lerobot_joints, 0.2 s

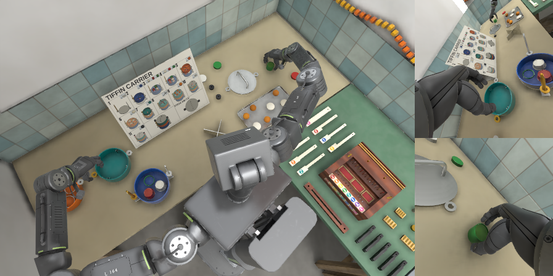R joints 58 81 -99 45 159 -35 -69, 403 -696 830, 0 0 -100, 100 -7 0, 51, tips 13 7 104, 20 71 106, 5 71 106, -9 33 56, -18 33 50. L joints 104 71 -103 103 120 -61 -45, 481 266 1035, 0 0 -100, -34 94 0, 43, tips 13 -12 104, 20 -67 105, 6 -67 105, -8 -34 55, -18 -33 50. Torso joints 731. Base. Camera 4 165 2026, 26 -26 -93, -71 -71 0
{"right_j1.pos": 58.4, "right_j2.pos": 80.9, "right_j3.pos": -99.3, "right_j4.pos": 45.4, "right_j5.pos": 159.1, "right_j6.pos": -35.4, "right_j7.pos": -68.5, "right_grip.pos": 63, "right_thumb_x.pos": 12.9, "right_thumb_y.pos": 7.4, "right_thumb_z.pos": 104.3, "right_index_x.pos": 19.6, "right_index_y.pos": 71.0, "right_index_z.pos": 105.5, "right_middle_x.pos": 5.3, "right_middle_y.pos": 71.2, "right_middle_z.pos": 105.5, "right_ring_x.pos": -8.6, "right_ring_y.pos": 33.5, "right_ring_z.pos": 55.6, "right_little_x.pos": -18.3, "right_little_y.pos": 32.6, "right_little_z.pos": 50.1, "left_j1.pos": 103.7, "left_j2.pos": 70.9, "left_j3.pos": -103.0, "left_j4.pos": 103.1, "left_j5.pos": 119.8, "left_j6.pos": -61.0, "left_j7.pos": -45.4, "left_grip.pos": 53, "left_thumb_x.pos": 12.8, "left_thumb_y.pos": -11.6, "left_thumb_z.pos": 104.3, "left_index_x.pos": 19.8, "left_index_y.pos": -67.0, "left_index_z.pos": 105.1, "left_middle_x.pos": 5.6, "left_middle_y.pos": -67.1, "left_middle_z.pos": 105.2, "left_ring_x.pos": -8.2, "left_ring_y.pos": -34.1, "left_ring_z.pos": 55.5, "left_little_x.pos": -17.6, "left_little_y.pos": -33.0, "left_little_z.pos": 49.7, "t1.pos": 731.4, "forward.pos": 0.0, "left.pos": 0.0, "turn_left.pos": 0.0}

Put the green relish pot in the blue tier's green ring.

{"right_j1.pos": 58.2, "right_j2.pos": 80.6, "right_j3.pos": -99.3, "right_j4.pos": 45.0, "right_j5.pos": 159.3, "right_j6.pos": -35.5, "right_j7.pos": -68.7, "right_grip.pos": 64, "right_thumb_x.pos": 13.0, "right_thumb_y.pos": 7.1, "right_thumb_z.pos": 104.3, "right_index_x.pos": 19.6, "right_index_y.pos": 71.2, "right_index_z.pos": 105.5, "right_middle_x.pos": 5.3, "right_middle_y.pos": 71.4, "right_middle_z.pos": 105.5, "right_ring_x.pos": -8.7, "right_ring_y.pos": 33.4, "right_ring_z.pos": 55.6, "right_little_x.pos": -18.0, "right_little_y.pos": 32.6, "right_little_z.pos": 50.1, "left_j1.pos": 103.7, "left_j2.pos": 70.9, "left_j3.pos": -103.0, "left_j4.pos": 103.1, "left_j5.pos": 119.8, "left_j6.pos": -61.0, "left_j7.pos": -45.4, "left_grip.pos": 53, "left_thumb_x.pos": 12.9, "left_thumb_y.pos": -11.7, "left_thumb_z.pos": 104.3, "left_index_x.pos": 19.8, "left_index_y.pos": -66.8, "left_index_z.pos": 105.1, "left_middle_x.pos": 5.6, "left_middle_y.pos": -67.2, "left_middle_z.pos": 105.2, "left_ring_x.pos": -8.2, "left_ring_y.pos": -33.8, "left_ring_z.pos": 54.6, "left_little_x.pos": -17.4, "left_little_y.pos": -33.0, "left_little_z.pos": 49.2, "t1.pos": 731.4, "forward.pos": 0.1, "left.pos": 0.0, "turn_left.pos": 0.0}
